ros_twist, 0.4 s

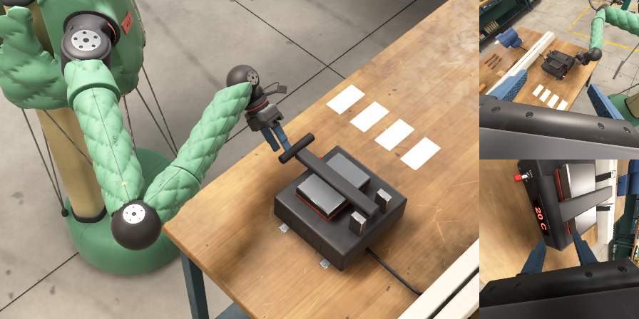R 610 -411 1083, 50 -49 -71, 50 -50 70, 50. L 740 5 1565, -4 -82 -57, -89 28 -35, 110. Camera 586 -1629 2688, -4 59 -81, 100 4 -3

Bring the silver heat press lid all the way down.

right_twist: {linear: {x: -0.026, y: 0.026, z: 0.166}, angular: {x: 0.26, y: 0.27, z: 0.00}}
right_gripper: {position: 0.050}
left_twist: {linear: {x: 0.000, y: 0.000, z: 0.000}, angular: {x: 0.00, y: 0.00, z: 0.00}}
left_gripper: {position: 0.110}
